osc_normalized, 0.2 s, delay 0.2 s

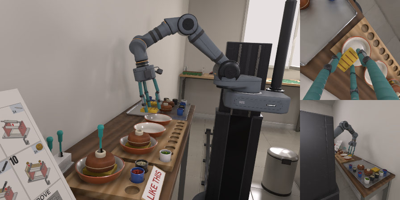R 287 -444 86, -1 26 -97, -1 97 26, 59. Base. Camera 1304 -192 359, -94 -24 -22, -26 96 5

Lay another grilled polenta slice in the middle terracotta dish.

[0.288, 0.084, 0.015, 0.018, -0.001, -0.013, 0.09, 0.000, 0.000, 0.000]
